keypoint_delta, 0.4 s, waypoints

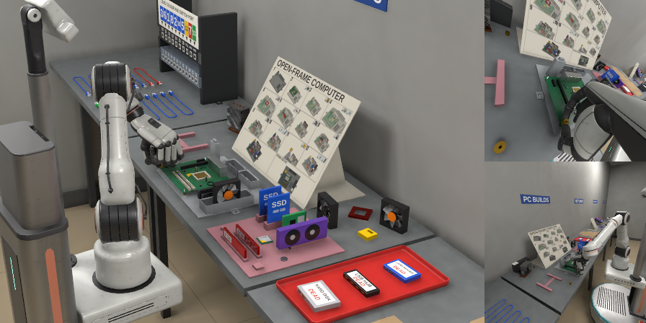R -261 1067 2239, 0 100 1, 95 0 -33, 0, tips 20 50 155, 29 79 157, 9 62 101, -14 58 91, -30 57 81. Base. Camera 1888, 0 42 91, 100 0 0

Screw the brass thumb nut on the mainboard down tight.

R500500501496501500505501497t505497500i497504500m500500500r500500499l500500500 B500500500
